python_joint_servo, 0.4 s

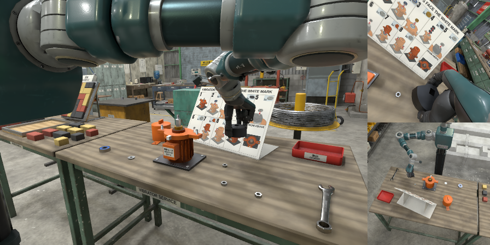R joints 78 77 -90 124 -134 64 -111, 492 -277 1000, 0 0 -100, 98 -17 0, 51, tips 15 12 125, 23 78 126, 6 79 126, -10 43 56, -22 42 51. Torso joints 766. Base. Camera -140 -499 1190, 81 54 -23, 55 -83 -4
arm.servo_j([1.366, 1.336, -1.580, 2.161, -2.334, 1.123, -1.946])
arm.gripper.move(0.051)
arm.move_thumb(0.015, 0.012, 0.125)
arm.move_index(0.023, 0.078, 0.126)
arm.move_middle(0.006, 0.079, 0.126)
arm.move_ring(-0.010, 0.043, 0.056)
arm.move_little(-0.022, 0.042, 0.051)
torso.move(0.766)
base.move(0.000, 0.000, 0.000)

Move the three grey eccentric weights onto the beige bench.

arm.servo_j([1.225, 1.392, -1.632, 1.991, -2.452, 0.902, -1.924])
arm.gripper.move(0.036)
arm.move_thumb(0.017, 0.039, 0.119)
arm.move_index(0.022, 0.064, 0.124)
arm.move_middle(0.005, 0.065, 0.122)
arm.move_little(-0.021, 0.042, 0.051)
